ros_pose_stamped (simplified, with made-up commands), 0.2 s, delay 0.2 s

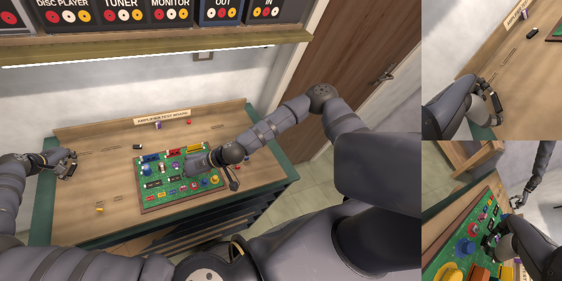R 436 125 51, 42 6 -91, -2 100 6, 8, tips 15 30 124, 15 62 125, 7 45 62, -10 43 56, -22 42 51. L 589 543 36, 3 -1 -100, -93 38 -3, 41, tips 15 -8 124, 15 -85 125, 6 -43 74, -10 -41 66, -21 -40 59. Camera 78 252 739, 55 -29 -78, -34 -93 11
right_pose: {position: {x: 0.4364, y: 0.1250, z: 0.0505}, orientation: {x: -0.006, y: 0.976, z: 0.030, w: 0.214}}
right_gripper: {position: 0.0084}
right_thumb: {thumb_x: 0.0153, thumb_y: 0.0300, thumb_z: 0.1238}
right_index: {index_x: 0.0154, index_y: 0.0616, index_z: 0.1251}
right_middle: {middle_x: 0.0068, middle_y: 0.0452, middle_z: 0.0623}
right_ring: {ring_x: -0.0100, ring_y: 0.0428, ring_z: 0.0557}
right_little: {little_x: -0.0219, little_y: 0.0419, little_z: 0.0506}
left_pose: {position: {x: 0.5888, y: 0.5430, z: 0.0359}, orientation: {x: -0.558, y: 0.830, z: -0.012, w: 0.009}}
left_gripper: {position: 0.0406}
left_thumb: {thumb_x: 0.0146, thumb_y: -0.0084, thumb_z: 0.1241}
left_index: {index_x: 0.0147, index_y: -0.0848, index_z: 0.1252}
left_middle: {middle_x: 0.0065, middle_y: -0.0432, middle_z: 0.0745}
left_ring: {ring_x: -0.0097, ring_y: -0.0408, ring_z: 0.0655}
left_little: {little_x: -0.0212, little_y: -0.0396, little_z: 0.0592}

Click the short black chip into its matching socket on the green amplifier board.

right_pose: {position: {x: 0.4381, y: 0.1251, z: 0.0483}, orientation: {x: -0.005, y: 0.977, z: 0.030, w: 0.212}}
right_gripper: {position: 0.0000}
right_thumb: {thumb_x: 0.0181, thumb_y: 0.0434, thumb_z: 0.1198}
right_index: {index_x: 0.0173, index_y: 0.0482, index_z: 0.1205}
right_middle: {middle_x: 0.0068, middle_y: 0.0452, middle_z: 0.0622}
right_ring: {ring_x: -0.0101, ring_y: 0.0430, ring_z: 0.0553}
right_little: {little_x: -0.0215, little_y: 0.0420, little_z: 0.0507}
left_pose: {position: {x: 0.5893, y: 0.5430, z: 0.0353}, orientation: {x: -0.558, y: 0.830, z: -0.012, w: 0.008}}
left_gripper: {position: 0.0404}
left_thumb: {thumb_x: 0.0145, thumb_y: -0.0085, thumb_z: 0.1241}
left_index: {index_x: 0.0147, index_y: -0.0850, index_z: 0.1252}
left_ring: {ring_x: -0.0097, ring_y: -0.0408, ring_z: 0.0656}
left_little: {little_x: -0.0218, little_y: -0.0393, little_z: 0.0592}
